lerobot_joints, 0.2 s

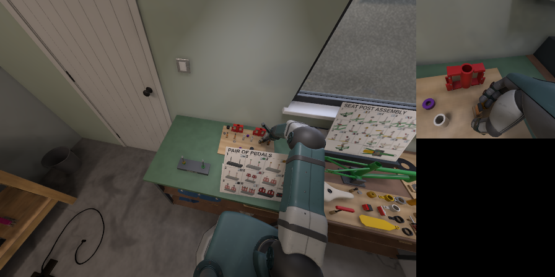R joints -6 66 72 16 47, 734 106 45, -6 44 -90, 81 -51 -30, 32, tips 15 23 124, 24 71 126, 7 71 126. Torso joints 713. Base. Head 25 52. Camera 8 205 858, 56 26 -79, 42 -91 0
{"j1.pos": -6.0, "j2.pos": 65.9, "j3.pos": 72.4, "j4.pos": 15.6, "j5.pos": 47.5, "grip.pos": 34, "thumb_x.pos": 15.0, "thumb_y.pos": 23.2, "thumb_z.pos": 124.2, "index_x.pos": 23.7, "index_y.pos": 70.5, "index_z.pos": 125.7, "middle_x.pos": 6.5, "middle_y.pos": 70.7, "middle_z.pos": 125.6, "t1.pos": 713.0, "forward.pos": 0.0, "left.pos": 0.0, "turn_left.pos": 0.0, "pan.pos": 25.0, "tilt.pos": 52.0}

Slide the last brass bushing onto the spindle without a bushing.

{"j1.pos": -6.2, "j2.pos": 66.2, "j3.pos": 72.4, "j4.pos": 15.2, "j5.pos": 47.7, "grip.pos": 34, "thumb_x.pos": 15.1, "thumb_y.pos": 23.4, "thumb_z.pos": 124.3, "index_x.pos": 23.7, "index_y.pos": 70.6, "index_z.pos": 125.7, "middle_x.pos": 5.7, "middle_y.pos": 70.7, "middle_z.pos": 125.6, "t1.pos": 713.0, "forward.pos": 0.0, "left.pos": 0.0, "turn_left.pos": 0.0, "pan.pos": 24.9, "tilt.pos": 52.0}
